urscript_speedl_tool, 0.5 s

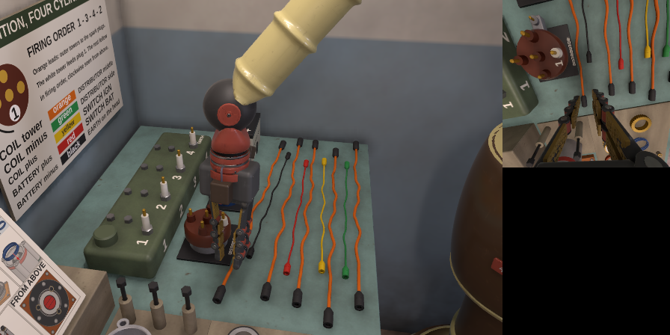R -42 588 611, -3 99 -11, 95 -1 -32, 26. Base. Camera 1471, 0 55 83, 100 0 0

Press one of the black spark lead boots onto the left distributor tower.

speedl(in_tool([-0.034, -0.017, 0.053, 0.00, -0.02, -0.08]), a=5)
rq_move(205)
set_base([0.000, 0.000, 0.000])
